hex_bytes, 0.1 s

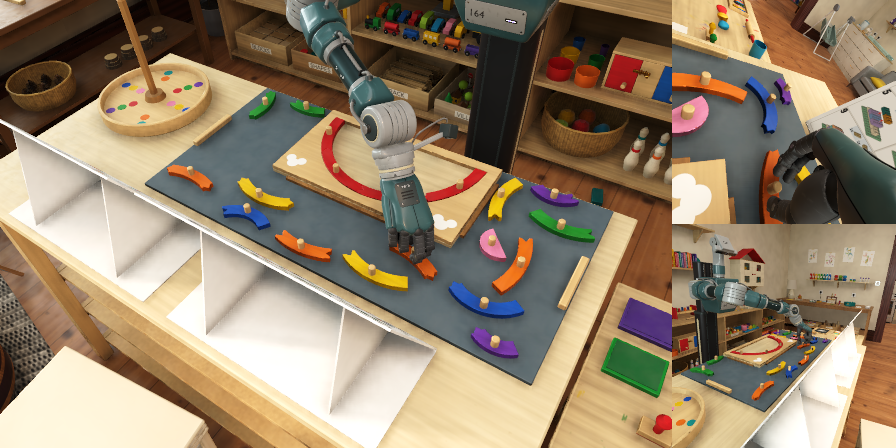R 94 736 627, 0 100 0, 26 0 -97, 21, tips 15 28 125, 24 64 125, 6 65 126, -10 40 66, -21 39 59. Base. Camera 780, -4 73 68, 100 6 0

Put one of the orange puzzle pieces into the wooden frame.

8007FB816800800800E4D80081A8008007E68008007E6800800800800800800800800800800
